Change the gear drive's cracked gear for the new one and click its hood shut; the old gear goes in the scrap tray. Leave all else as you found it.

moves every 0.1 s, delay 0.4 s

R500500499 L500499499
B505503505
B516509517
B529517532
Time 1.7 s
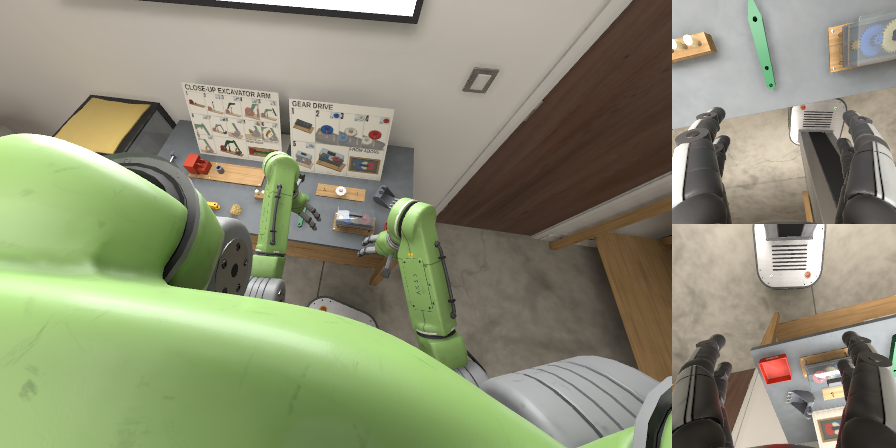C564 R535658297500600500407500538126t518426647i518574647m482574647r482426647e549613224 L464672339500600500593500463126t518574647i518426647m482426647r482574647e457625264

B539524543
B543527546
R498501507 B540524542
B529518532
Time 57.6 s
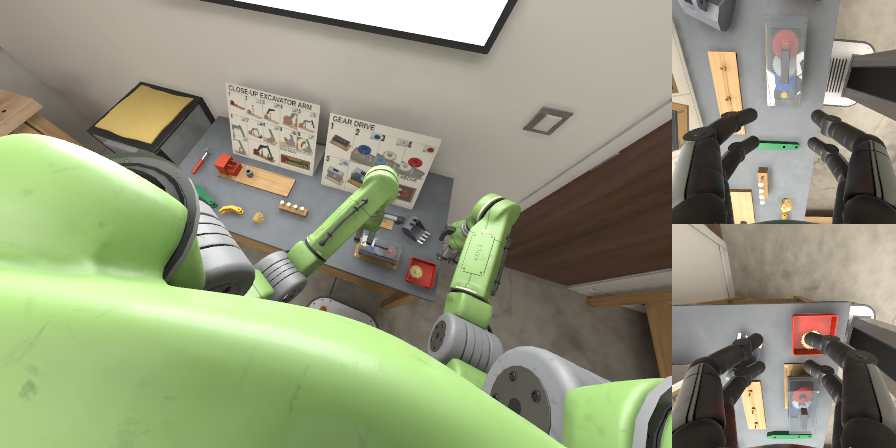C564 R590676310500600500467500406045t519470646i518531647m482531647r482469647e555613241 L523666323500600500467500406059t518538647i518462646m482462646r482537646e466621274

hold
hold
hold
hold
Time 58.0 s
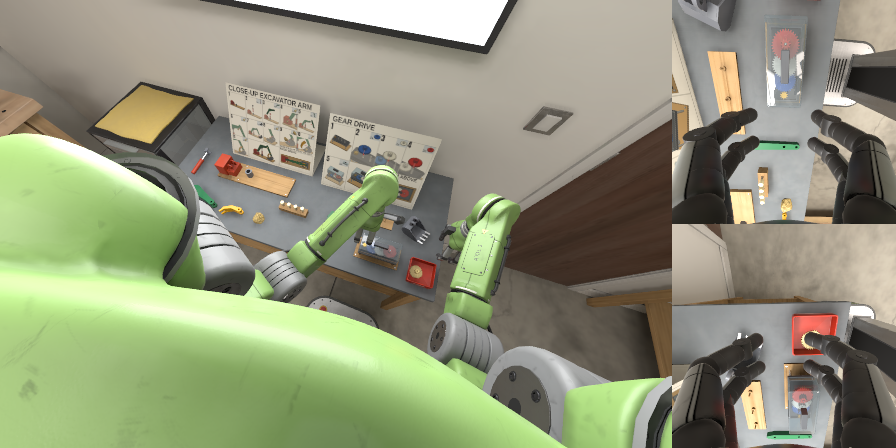C564 R590676310500600500467500406045t519470646i518531647m482531647r482469647e555613241 L523666323500600500467500406059t518538647i518462646m482462646r482537646e466621274

done
